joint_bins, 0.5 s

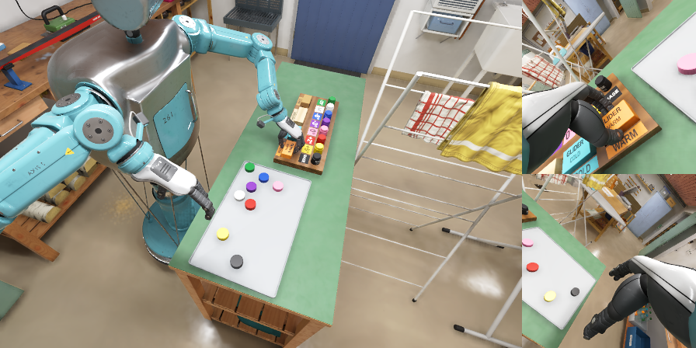R joints 111 89 -71 140 86 -87 51, 369 -330 308, 0 0 -100, 100 0 0, 96, tips 15 -12 123, 21 106 124, 4 106 125. L joints 72 46 -87 114 31 -72 78, 504 177 45, 0 -1 -100, -100 -1 0, 36, tips 15 -21 124, 24 -72 126, 7 -72 125. Torso joints 301. Base. Camera 602 -576 797, -17 60 -78, 95 32 4

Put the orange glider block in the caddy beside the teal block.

128 128 128 128 128 128 128 255 128 128 128 128 128 128 128 128 128 127 128 128 127 127 129 128 60 127 146 133 129 118 130 129 121 130 128 128 128 128
